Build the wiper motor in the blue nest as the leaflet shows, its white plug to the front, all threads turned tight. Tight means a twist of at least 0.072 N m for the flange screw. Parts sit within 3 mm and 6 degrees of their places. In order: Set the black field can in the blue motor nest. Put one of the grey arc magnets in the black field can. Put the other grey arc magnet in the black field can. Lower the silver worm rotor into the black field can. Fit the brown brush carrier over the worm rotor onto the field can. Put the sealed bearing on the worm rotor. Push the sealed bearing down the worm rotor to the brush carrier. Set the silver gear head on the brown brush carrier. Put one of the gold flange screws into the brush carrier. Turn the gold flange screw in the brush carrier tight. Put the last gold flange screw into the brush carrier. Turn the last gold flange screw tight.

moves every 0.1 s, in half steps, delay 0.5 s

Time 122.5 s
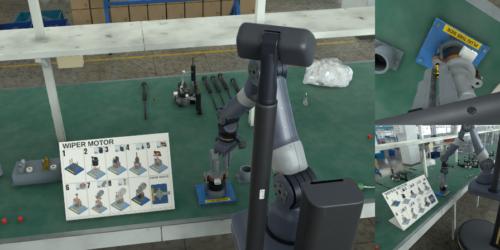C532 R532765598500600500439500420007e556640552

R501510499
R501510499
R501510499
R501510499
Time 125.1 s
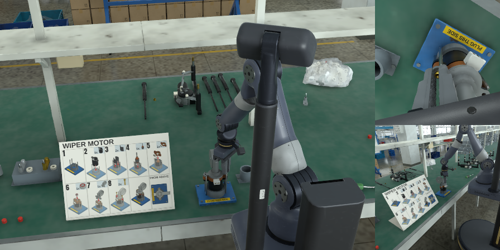C532 R531772598501600500439500421007e553643557

R500502503499508501500
R500502503500546503500
R500502503501586501500
R500502500500604500500
R500500500500610500500
R500500500501612501500
R501500501501610501500
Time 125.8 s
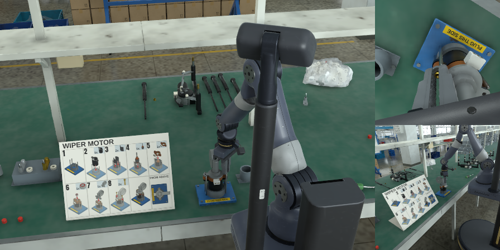C532 R531772598500600499437500422007e553644557

R501500501501610501500
R501500501500610500500
R501500501500608500500
R503500500501608501500
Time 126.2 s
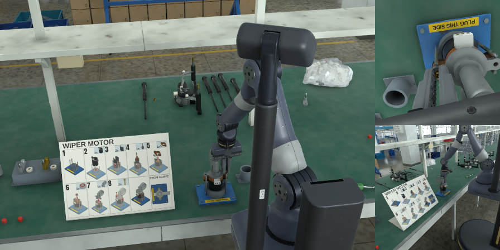C532 R531772598500600500402500483007e553644557

R503500500501610501500
R503500500500608500500
R503500500500610500500
R503500500500610500500
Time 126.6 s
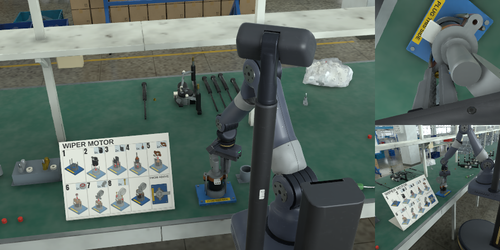C532 R531772598500600500420500561007e553644557

R504500498500610500500
R504500498500602500500
R501500499501564501500
R501500499500522500500
